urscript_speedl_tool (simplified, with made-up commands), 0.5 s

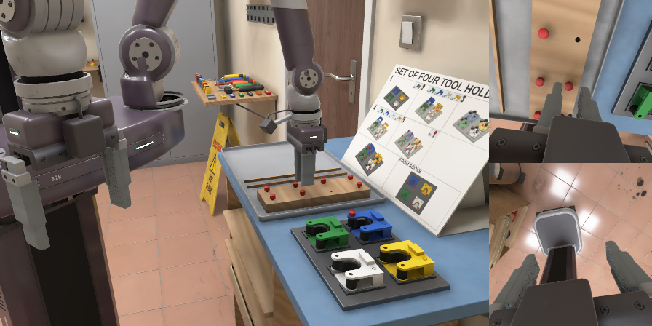R -190 214 409, 0 100 0, -59 0 -81, 94. L 118 372 847, 1 100 -1, 23 -1 -97, 24. Base. Camera 444, -2 37 93, 100 4 0

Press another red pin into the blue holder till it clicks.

right: speedl(in_tool([0.000, 0.000, 0.000, 0.00, 0.00, 0.00]), a=5)
right: rq_move(0)
left: speedl(in_tool([0.000, -0.004, 0.013, 0.00, 0.00, 0.00]), a=5)
left: rq_move(189)
set_base([0.000, 0.000, 0.000])
